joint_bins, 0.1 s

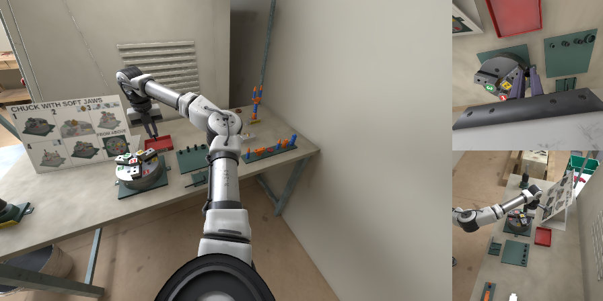R joints 16 103 -82 69 -81 101 -141, 819 208 167, 1 1 -100, 27 -96 0, 12. Torso joints 608. Base. Camera 252 -13 547, 73 -12 -67, -16 -99 0

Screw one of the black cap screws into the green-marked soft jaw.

119 129 128 127 128 128 122 0 128 128 128 128
